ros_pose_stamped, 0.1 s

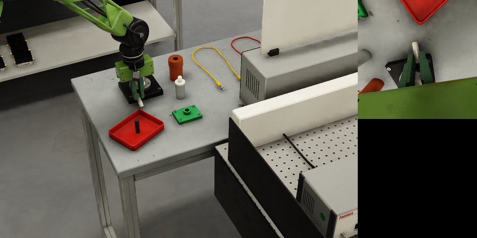R 893 69 19, -2 -11 -99, -99 15 0, 12. Camera 222 -1301 1191, 39 66 -64, 84 -53 -3
pose: {position: {x: 0.8933, y: 0.0690, z: 0.0189}, orientation: {x: 0.651, y: -0.757, z: 0.037, w: 0.043}}
gripper: {position: 0.0116}

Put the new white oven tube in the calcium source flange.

pose: {position: {x: 0.8933, y: 0.0690, z: 0.0224}, orientation: {x: 0.651, y: -0.757, z: 0.037, w: 0.043}}
gripper: {position: 0.0079}
